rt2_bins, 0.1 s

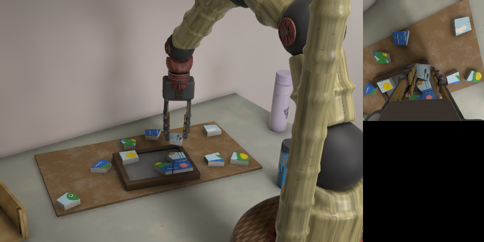R 668 -207 85, 1 -1 -100, -62 -78 0, 41. Camera -343 728 851, 64 -61 -47, -67 -74 4

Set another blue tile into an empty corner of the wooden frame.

0 125 133 128 128 128 152 186
